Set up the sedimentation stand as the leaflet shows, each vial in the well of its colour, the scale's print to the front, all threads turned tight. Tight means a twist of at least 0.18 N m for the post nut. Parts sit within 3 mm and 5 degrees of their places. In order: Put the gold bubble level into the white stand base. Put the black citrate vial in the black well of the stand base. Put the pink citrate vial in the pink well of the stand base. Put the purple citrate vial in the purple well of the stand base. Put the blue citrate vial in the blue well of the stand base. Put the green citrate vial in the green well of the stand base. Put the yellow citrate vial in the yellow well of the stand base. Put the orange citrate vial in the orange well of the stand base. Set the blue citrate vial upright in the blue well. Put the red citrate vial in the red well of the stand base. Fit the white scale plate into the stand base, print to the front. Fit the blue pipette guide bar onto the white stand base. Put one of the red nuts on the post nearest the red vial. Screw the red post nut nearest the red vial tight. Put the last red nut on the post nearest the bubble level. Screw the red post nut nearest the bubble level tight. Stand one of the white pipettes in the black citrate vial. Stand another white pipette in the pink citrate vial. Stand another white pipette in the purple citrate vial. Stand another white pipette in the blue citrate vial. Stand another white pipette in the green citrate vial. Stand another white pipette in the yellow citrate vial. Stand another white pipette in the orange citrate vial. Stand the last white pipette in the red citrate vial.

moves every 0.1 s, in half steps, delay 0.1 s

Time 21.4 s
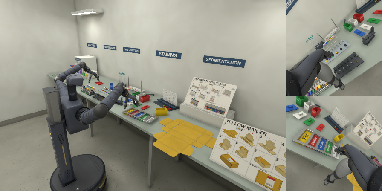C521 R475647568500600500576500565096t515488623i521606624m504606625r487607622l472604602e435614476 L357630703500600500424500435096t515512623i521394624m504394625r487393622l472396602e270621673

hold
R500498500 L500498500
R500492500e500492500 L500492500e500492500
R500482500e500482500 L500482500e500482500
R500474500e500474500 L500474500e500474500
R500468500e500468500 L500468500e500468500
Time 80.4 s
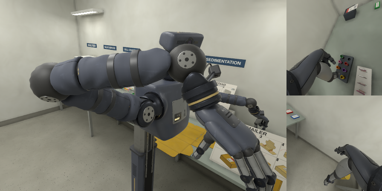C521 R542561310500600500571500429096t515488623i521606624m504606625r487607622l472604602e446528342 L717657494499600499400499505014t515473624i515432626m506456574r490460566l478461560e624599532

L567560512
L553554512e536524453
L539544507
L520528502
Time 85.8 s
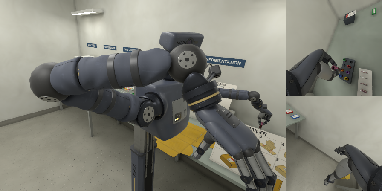C521 R542561310500600500571500429096t515488623i521606624m504606625r487607622l472604602e446528342 L713641493500600500400500507004t515468624i516443625m507455563r490458556l478458551e619598536

B485500500
B480500500
B475500499
B470500499
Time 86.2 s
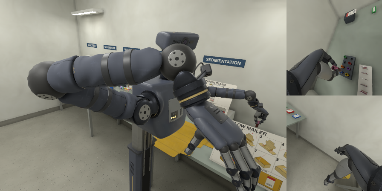C521 R536561316500600500571500429096t515488623i521606624m504606625r487607622l472604602e440528348 L708641499500600500400500507004t515468624i516443625m507455563r490458556l478458551e614598542

B465500499
B461500499
B456500499
B452500499
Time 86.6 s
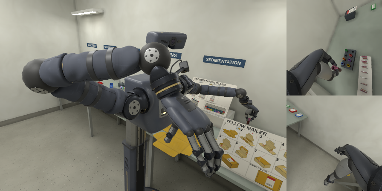C521 R524561327500600500571500429096t515488623i521606624m504606625r487607622l472604602e428528360 L696641510500600500400500507004t515468624i516443625m507455563r490458556l478458551e602598553

B447500498
B444500498
B440500498
B437500499
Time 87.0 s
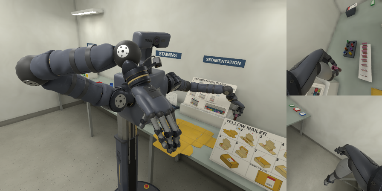C521 R506561344500600500570500429096t515488623i521606624m504606625r487607622l472604602e411528378 L679641526500600500400500508004t515468624i516443625m507455563r490458556l478458551e586598570

B434500498
B432500498
B430500498
B428500498
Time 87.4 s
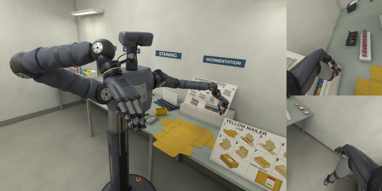C521 R485561365500600500570500429096t515488623i521606624m504606625r487607622l472604602e390528399 L659641546500600500400500508004t515468624i516443625m507455563r490458556l478458551e565598590

B427500498
B426500498
B425500498
B424500498
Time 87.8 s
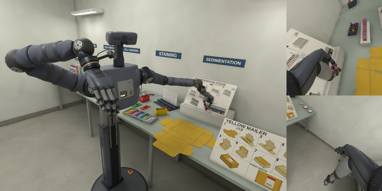C521 R462561388500600500570500428096t515488623i521606624m504606625r487607622l472604602e367528422 L637641568500600500400500509004t515468624i516443625m507455563r490458556l478458551e544598612

B425500498
B425500498
B426500498
B428500498
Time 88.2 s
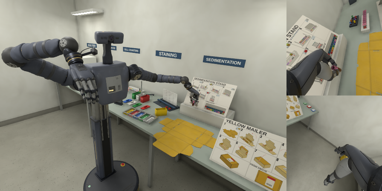C521 R438561411500600500569500428096t515488623i521606624m504606625r487607622l472604602e344528446 L614641591500600500400500509004t515468624i516443625m507455563r490458556l478458551e522598635

B430500498
B431500498
B433500499
B436500499
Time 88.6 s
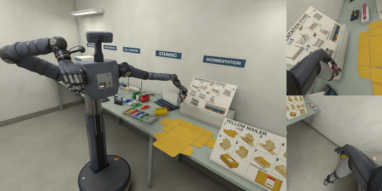C521 R417561433500600500569500428096t515488623i521606624m504606625r487607622l472604602e323528468 L594641611500600500400500510004t515468624i516443625m507455563r490458556l478458551e501598656

B440500499
B443500498
B446500498
B450500499
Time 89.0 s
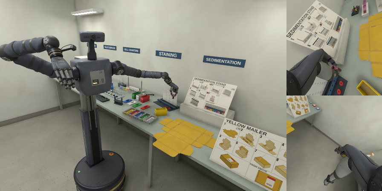C521 R399561451500600500569500427096t515488623i521606624m504606625r487607622l472604602e305528486 L577641629500600500401500510004t515468624i516443625m507455563r490458556l478458551e484598674

B455500499
B459500499
B464500499
B468500499
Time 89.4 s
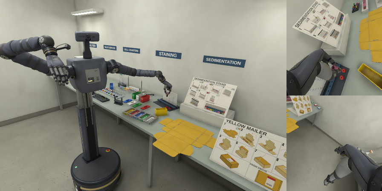C521 R386561464500600500568500427096t515488623i521606624m504606625r487607622l472604602e292528499 L565641641500600500401500510004t515468624i516443625m507455563r490458556l478458551e472598687

B473500499
B479500500
B484500500
B489500500
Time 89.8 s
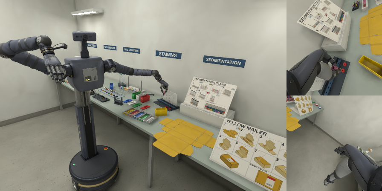C521 R379560471500600500568500427096t515488623i521606624m504606625r487607622l472604602e286528507 L558641648500600500401500510004t515468624i516443625m507455563r490458556l478458551e466598694

B494500500
B499500504
B501500515
B501500530
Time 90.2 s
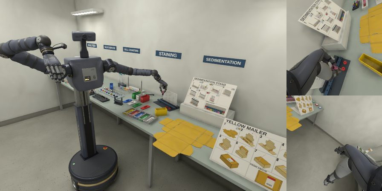C521 R381561472500600500569500428096t515488623i521606624m504606625r487607622l472604602e286528507 L557641651500600500400500509004t515468624i516443625m507455563r490458556l478458551e464598696

R504500502 L500500504 B500500544
B500500555
L499502506 B500500564
B500500570
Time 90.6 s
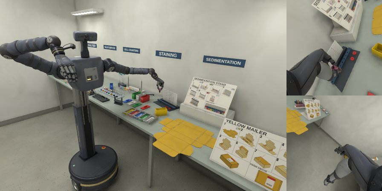C521 R402561476500600500580500439096t515488623i521606624m504606625r487607622l472604602e303527495 L547641681500600500400500494004t515468624i516443625m507455563r490458556l478458551e448598710

R502500498 L498500500 B500500574
B500500575
R500500500 L500500500500498500500 B500500573
L500500502 B500500568
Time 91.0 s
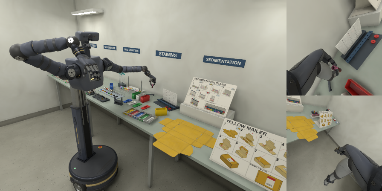C521 R430561487500600500591500459096t515488623i521606624m504606625r487607622l472604602e329527484 L526641719500600500404500471004t515468624i516443625m507455563r490458556l478458551e423598725

B500500560
B500500550
L500498496 B500500538
R498500496 L502498496 B500500525
